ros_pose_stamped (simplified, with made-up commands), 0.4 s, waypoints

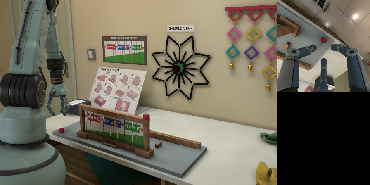R 254 279 125, 0 0 -100, -21 98 0, 45, tips 0 -31 146, 27 15 147, -26 16 146. Base. Camera -364 -849 522, 71 66 -24, 68 -73 -2
pose: {position: {x: 0.2540, y: 0.2794, z: 0.1254}, orientation: {x: 0.105, y: -0.995, z: 0.002, w: 0.001}}
gripper: {position: 0.0454}
thumb: {thumb_x: 0.0000, thumb_y: -0.0305, thumb_z: 0.1463}
index: {index_x: 0.0270, index_y: 0.0152, index_z: 0.1469}
middle: {middle_x: -0.0263, middle_y: 0.0155, middle_z: 0.1462}
base: {forward: 0.0000, left: 0.0000, turn_left: 0.000}

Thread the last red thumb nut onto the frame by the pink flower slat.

pose: {position: {x: 0.2539, y: 0.2797, z: 0.0718}, orientation: {x: 0.268, y: -0.963, z: -0.002, w: 0.000}}
gripper: {position: 0.0456}
thumb: {thumb_x: 0.0000, thumb_y: -0.0314, thumb_z: 0.1455}
index: {index_x: 0.0269, index_y: 0.0151, index_z: 0.1470}
middle: {middle_x: -0.0266, middle_y: 0.0157, middle_z: 0.1463}
base: {forward: -0.0001, left: -0.0002, turn_left: 0.000}
